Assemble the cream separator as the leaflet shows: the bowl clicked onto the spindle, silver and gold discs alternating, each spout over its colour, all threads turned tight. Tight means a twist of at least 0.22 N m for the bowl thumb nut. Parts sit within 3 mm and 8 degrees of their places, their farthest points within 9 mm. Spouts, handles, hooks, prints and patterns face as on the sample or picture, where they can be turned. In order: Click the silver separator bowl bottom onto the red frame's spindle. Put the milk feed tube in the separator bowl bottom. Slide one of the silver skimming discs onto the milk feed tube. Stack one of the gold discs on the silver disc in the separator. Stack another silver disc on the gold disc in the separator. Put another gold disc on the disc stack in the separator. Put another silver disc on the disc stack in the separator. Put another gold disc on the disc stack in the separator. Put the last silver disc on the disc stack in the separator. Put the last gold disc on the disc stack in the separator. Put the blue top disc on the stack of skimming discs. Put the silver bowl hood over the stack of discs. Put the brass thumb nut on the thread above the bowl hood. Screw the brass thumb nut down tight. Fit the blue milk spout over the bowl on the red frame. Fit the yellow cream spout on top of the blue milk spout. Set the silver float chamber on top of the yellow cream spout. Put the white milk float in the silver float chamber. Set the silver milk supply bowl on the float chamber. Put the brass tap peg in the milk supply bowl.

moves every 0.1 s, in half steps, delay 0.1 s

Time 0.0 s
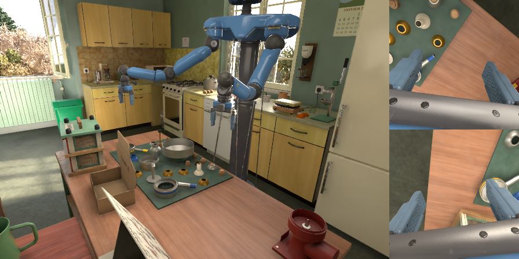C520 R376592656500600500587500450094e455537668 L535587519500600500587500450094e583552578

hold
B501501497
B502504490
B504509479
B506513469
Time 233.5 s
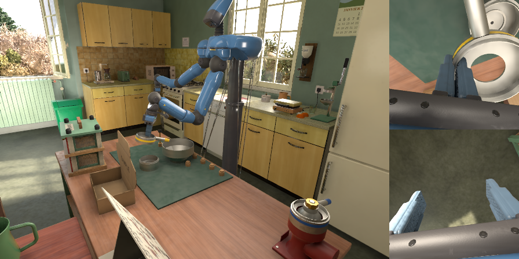C520 R406624833500600500515500401094e465569780 L431621571479598497498497400008e505601606

L559488433497464506500
L563488431495466505500
L568486428495468505500
L570484424495468505500
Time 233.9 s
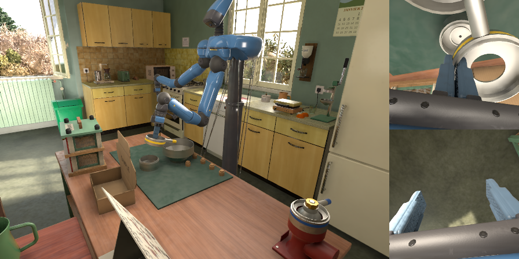C520 R406624833500600500515500401094e465569780 L447618554476596488528495404008e514604604

L570484422496470503500
L568486426496474501500
L559488435496480501500
L547490449496486501500
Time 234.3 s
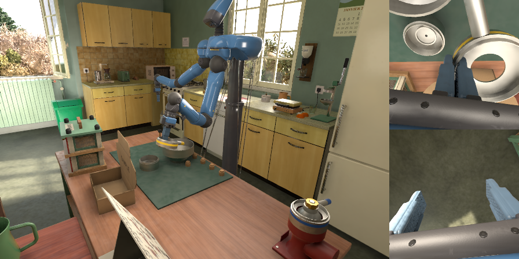C520 R406624833500600500515500401094e465569780 L460615540476595481545494411008e517604601

L526494473498492500500
L509496493
L500498500
hold
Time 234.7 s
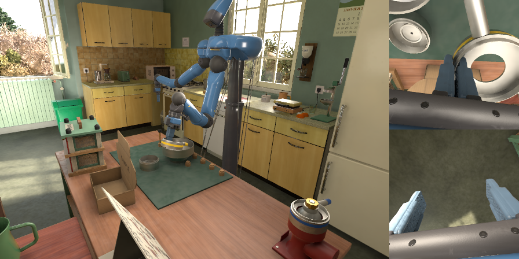C520 R406624833500600500515500401094e465569780 L465614535477595479550493413008e519604599

hold
hold
B499501500
B497506500
B493514500
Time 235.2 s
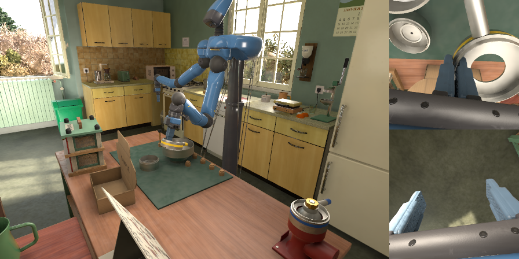C520 R406624833500600500515500401094e465569780 L465614535477595479550493413008e519604599

B489522499
B485528499
B482534499
B479539499
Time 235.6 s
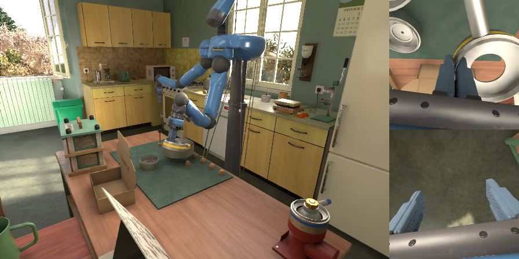C520 R412624826500600500515500401094e471569772 L470614527477595479549492413008e524604591

B478542499
B477544499
B476546499
B476546499
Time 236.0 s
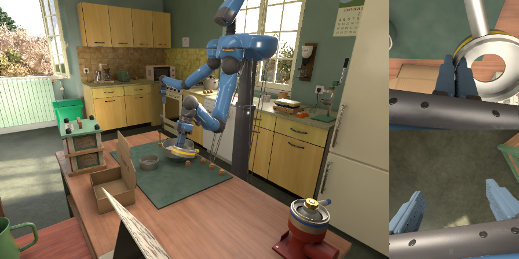C520 R427624807500600500515500401094e487569750 L484614508477595479549493413008e540604569

B476545499
B477543499
B478541499
B481537499
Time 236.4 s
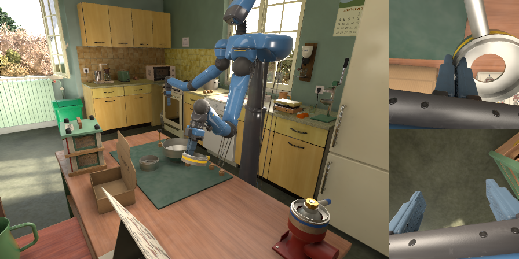C520 R439623791500600500514500401094e498569737 L496614491477595479549493413008e550604556

B484531500
B487525500
B490519500
B494512499
